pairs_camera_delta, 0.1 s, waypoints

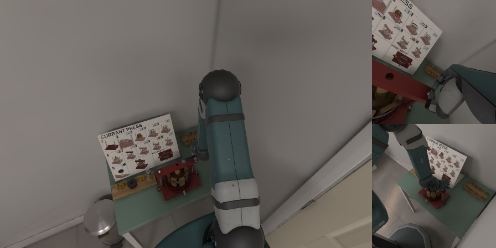R 47 177 964, 0 69 73, -12 -72 68, 3, tips 18 33 107, 19 58 108, 6 44 65. Base. Camera 1014, 0 -69 -72

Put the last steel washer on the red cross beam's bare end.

position x=+0 y=+1 z=+1 rotation rx=-0.3 ry=-0.2 rz=+0.2 grip=-2 thumb thumb_x=+0 thumb_y=+3 thumb_z=-2 index index_x=+1 index_y=-4 index_z=-2 middle middle_x=+0 middle_y=+0 middle_z=+0 | base forward=+0 left=+0 turn_left=+0.0
